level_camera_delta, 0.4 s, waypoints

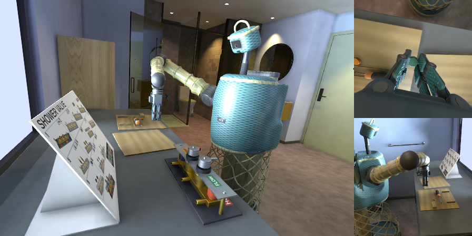R -106 285 1071, 0 100 1, 24 1 -97, 20. Base. Camera 364, 2 25 97, 100 -9 0

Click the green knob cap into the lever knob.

R551478364499500500492
